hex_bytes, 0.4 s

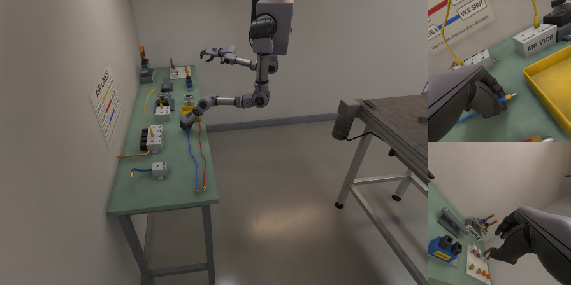R -98 674 1952, -55 67 49, -78 -62 -3, 30, tips 15 25 125, 22 69 126, 5 70 126, -11 40 66, -27 37 59. L -199 889 1335, -8 98 18, 98 5 17, 8, tips 15 -34 124, 21 -57 126, 5 -57 125, -11 -40 61, -27 -38 55. Base. Camera 904, -2 60 80, 100 4 0

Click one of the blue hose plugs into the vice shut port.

800800800800800800B0C80080080080080080080080080080080080080080080082E7F071A800800800FFF8008008008008008008008008007FF7F37DC7FF7F37E9800800800
